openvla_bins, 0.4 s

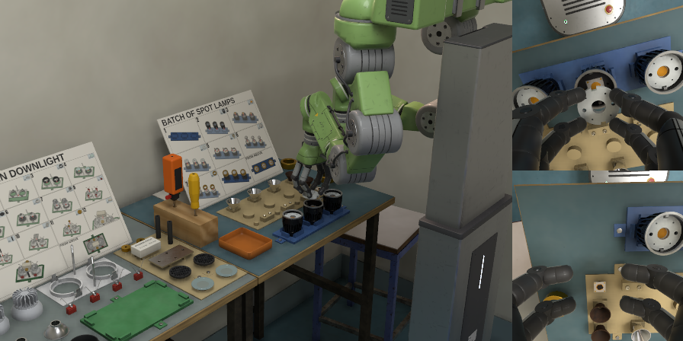R 260 -15 2277, 0 92 39, -66 29 -69, 44, tips 18 -30 130, 18 30 131, -18 30 130, -18 -31 131. L 159 56 2131, -3 91 41, -84 20 -51, 24, tips 19 19 146, 18 -20 146, -18 -20 146, -18 22 147. Base. Camera 995, 0 -92 -39

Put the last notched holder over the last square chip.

128 128 128 128 128 128 91 128 128 128 128 128 128 128 128 128 128 128 128 132 133 126 127 124 124 18 128 128 128 128 128 128 128 128 128 128 128 128 128 128 128
